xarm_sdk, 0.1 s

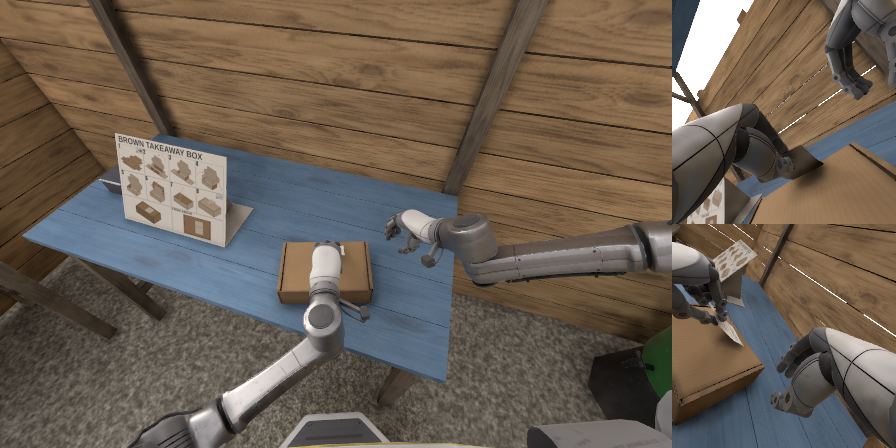R 566 -188 163, 17 15 -97, 86 46 22, 31, tips 15 27 134, 24 74 135, 6 74 135, -11 75 131. L 552 -14 151, 71 -2 -71, -71 2 -71, 0, tips 17 -41 134, 18 -53 135, 7 -48 68, -11 -47 60. Base. Camera 132 -6 764, 64 -3 -76, -5 -100 0
right.set_servo_cartesian([565.9, -187.7, 163.5, 167.3, -3.3, 118.7])
right.set_gripper_position(254)
right.move_thumb(14.7, 26.6, 133.7)
right.move_index(24.4, 73.8, 135.5)
right.move_middle(6.3, 73.8, 135.0)
right.move_ring(-11.0, 74.9, 131.5)
left.set_servo_cartesian([551.8, -14.1, 150.9, -135.1, 0.2, -91.8])
left.set_gripper_position(0)
left.move_thumb(17.0, -41.0, 133.9)
left.move_index(18.4, -52.7, 134.5)
left.move_middle(7.3, -48.3, 67.6)
left.move_ring(-10.9, -46.7, 60.4)
base.move(0.0, 0.0, 0.0)

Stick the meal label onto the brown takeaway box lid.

right.set_servo_cartesian([567.0, -173.4, 160.6, 169.3, -2.4, 127.8])
right.move_thumb(15.0, 26.6, 133.8)
right.move_index(24.4, 73.1, 135.6)
right.move_middle(6.3, 74.0, 135.0)
left.set_servo_cartesian([538.7, -13.3, 130.1, -135.1, 0.1, -91.9])
left.set_gripper_position(4)
left.move_thumb(19.1, -50.4, 130.9)
left.move_index(19.9, -42.0, 129.9)
left.move_middle(7.2, -48.3, 67.9)
left.move_ring(-10.9, -46.5, 60.5)
base.move(0.1, 0.2, 0.0)
